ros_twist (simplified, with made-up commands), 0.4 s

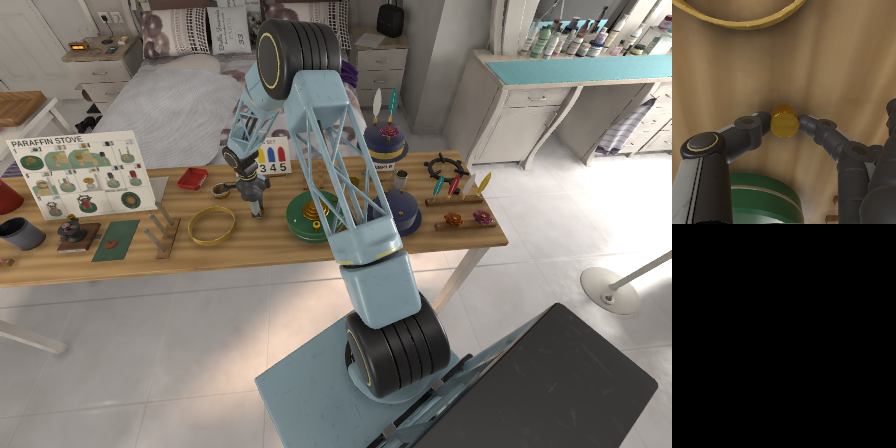R 767 -10 30, 4 -2 -100, 89 -46 4, 25, tips 0 -25 175, 30 115 165, 0 24 177, -30 115 165. Base. Camera 2 161 871, 50 -35 -79, -57 -82 0

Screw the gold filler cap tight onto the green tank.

twist: {linear: {x: 0.001, y: 0.000, z: 0.092}, angular: {x: 0.00, y: 0.00, z: 0.00}}
gripper: {position: 0.011}
thumb: {thumb_x: 0.000, thumb_y: 0.000, thumb_z: 0.000}
index: {index_x: 0.000, index_y: -0.023, index_z: 0.014}
middle: {middle_x: 0.000, middle_y: 0.000, middle_z: 0.000}
ring: {ring_x: 0.000, ring_y: -0.023, ring_z: 0.015}
cmd_vel: {linear: {x: 0.000, y: 0.000}, angular: {z: 0.000}}
